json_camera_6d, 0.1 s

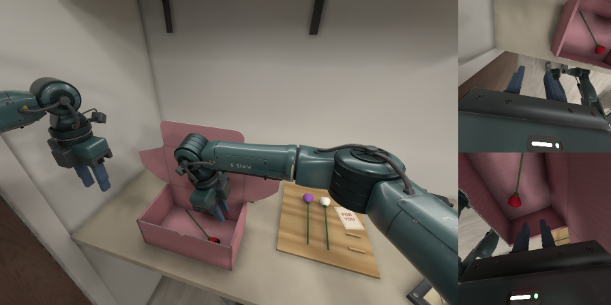R -19 160 534, 27 77 57, 34 -63 69, 22. L -316 73 478, 0 85 53, 95 16 -25, 40. Base. Camera 549, 0 -84 -54
{"right": {"position": [-0.019, 0.160, 0.534], "rotation": [-0.900, -0.010, 0.437, 0.344, -0.632, 0.694], "gripper": 0.022}, "left": {"position": [-0.316, 0.073, 0.478], "rotation": [0.301, -0.509, 0.806, 0.954, 0.160, -0.254], "gripper": 0.040}, "base": [0.000, 0.000, 0.000]}

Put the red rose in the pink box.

{"right": {"position": [-0.030, 0.172, 0.537], "rotation": [-0.888, -0.023, 0.458, 0.385, -0.581, 0.717], "gripper": 0.057}, "left": {"position": [-0.316, 0.073, 0.478], "rotation": [0.301, -0.509, 0.806, 0.954, 0.160, -0.255], "gripper": 0.040}, "base": [0.000, 0.000, 0.000]}
